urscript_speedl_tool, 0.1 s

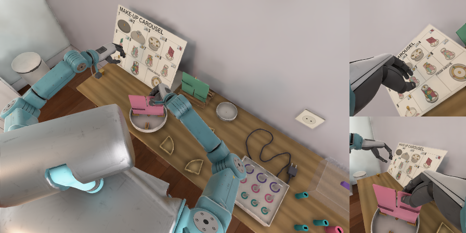R -95 731 488, -60 79 13, 13 -7 99, 0, tips 15 37 124, 24 52 126, 6 53 125. L -260 711 704, 32 87 38, -55 50 -67, 17, tips 15 -31 124, 24 -63 125, 7 -63 125. Base. Camera 923, 1 88 47, 100 -1 0

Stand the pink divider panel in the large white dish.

speedl(in_tool([0.034, 0.006, 0.009, -0.05, -0.10, 0.06]), a=5) # right
rq_move(255) # right
set_thumb([0.000, 0.000, 0.000]) # right
set_index([0.000, 0.000, 0.000]) # right
set_middle([0.000, 0.000, 0.000]) # right
speedl(in_tool([0.000, 0.000, 0.000, 0.00, 0.00, 0.00]), a=5) # left
rq_move(209) # left
set_thumb([0.000, 0.000, 0.000]) # left
set_index([0.000, 0.000, 0.000]) # left
set_middle([0.000, 0.000, 0.000]) # left
set_base([0.000, 0.000, 0.00])
